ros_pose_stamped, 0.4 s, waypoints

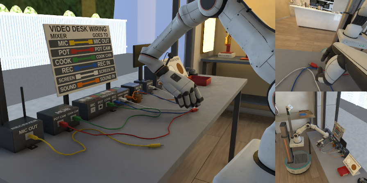R 512 -276 35, -6 -42 -91, -99 12 1, 13, tips 24 42 155, 25 91 156, 9 61 105, -14 57 94, -30 55 84. Base. Camera -19 665 372, 65 -72 -25, -74 -67 0
pose: {position: {x: 0.5119, y: -0.2760, z: 0.0347}, orientation: {x: 0.649, y: -0.729, z: 0.140, w: 0.166}}
gripper: {position: 0.0130}
thumb: {thumb_x: 0.0241, thumb_y: 0.0417, thumb_z: 0.1549}
index: {index_x: 0.0248, index_y: 0.0909, index_z: 0.1563}
middle: {middle_x: 0.0092, middle_y: 0.0613, middle_z: 0.1052}
ring: {ring_x: -0.0137, ring_y: 0.0569, ring_z: 0.0942}
little: {little_x: -0.0300, little_y: 0.0554, little_z: 0.0844}
base: {forward: 0.0000, left: 0.0000, turn_left: 0.000}

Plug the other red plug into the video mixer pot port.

pose: {position: {x: 0.5058, y: -0.3047, z: 0.0045}, orientation: {x: 0.627, y: -0.748, z: 0.137, w: 0.171}}
thumb: {thumb_x: 0.0241, thumb_y: 0.0418, thumb_z: 0.1549}
index: {index_x: 0.0248, index_y: 0.0907, index_z: 0.1561}
middle: {middle_x: 0.0092, middle_y: 0.0614, middle_z: 0.1054}
ring: {ring_x: -0.0137, ring_y: 0.0568, ring_z: 0.0940}
little: {little_x: -0.0296, little_y: 0.0554, little_z: 0.0845}
base: {forward: 0.0001, left: -0.0001, turn_left: 0.000}
